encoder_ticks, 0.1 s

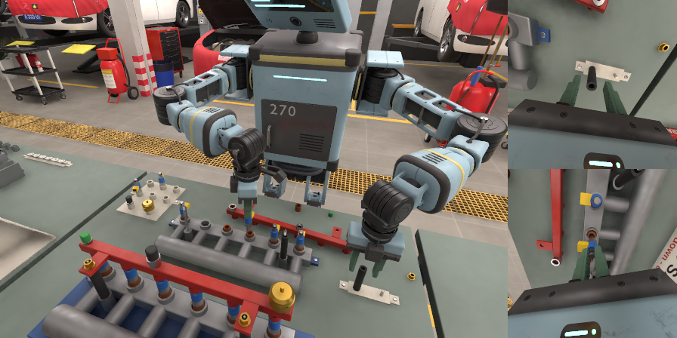R joints 95 20 -93 92 85 -85 143, 456 -55 987, 0 0 -100, 94 33 0, 11. L joints 91 43 -96 87 -96 78 -135, 506 262 936, 0 -1 -100, 0 100 -1, 42. Torso joints 510. Base. Camera 983 140 1486, -80 -27 -54, -32 95 0
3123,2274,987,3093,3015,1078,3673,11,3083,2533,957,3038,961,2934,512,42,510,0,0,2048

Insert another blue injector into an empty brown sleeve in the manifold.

3119,2270,985,3090,3011,1080,3676,0,3080,2531,956,3035,959,2930,512,42,510,0,0,2048
